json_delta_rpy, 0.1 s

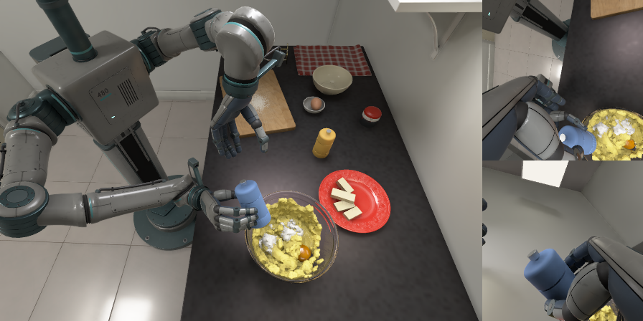R 677 -50 191, 80 60 7, 48 -71 52, 46, tips 15 15 122, 20 76 123, 4 77 123, -13 77 120, -28 71 108. L 615 22 284, 61 -21 -76, 79 11 60, 68, tips 15 -6 122, 21 -89 123, 4 -89 123, -12 -90 120, -27 -88 104. Camera 807 -244 714, -35 44 -83, 80 60 -2

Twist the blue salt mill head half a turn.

{"right": {"position": {"x": 0.1, "y": 11.0, "z": 1.1}, "rotation": {"roll": -0.4, "pitch": -1.0, "yaw": 0.2}, "grip": 0.34}}
